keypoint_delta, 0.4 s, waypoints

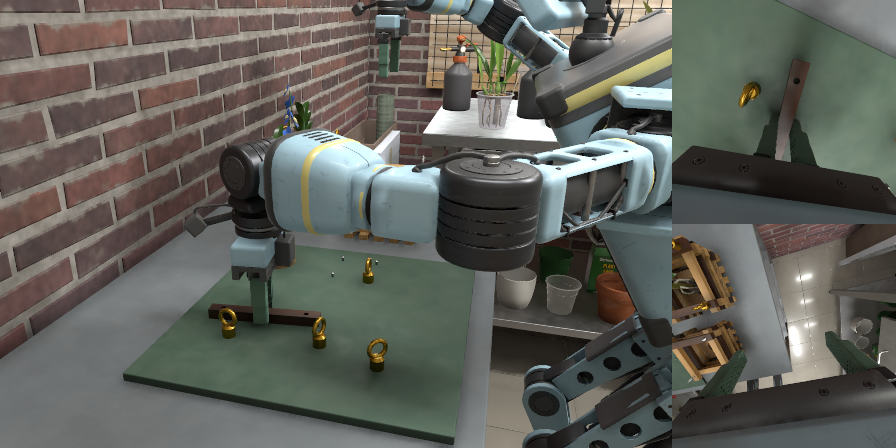R 125 146 1373, 0 100 0, 29 0 96, 110. L -102 405 699, 0 100 0, 15 0 99, 17. Base. Camera 433, 0 36 93, 100 0 0

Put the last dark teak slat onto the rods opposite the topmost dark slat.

L520456521496500484505500517 B500500500
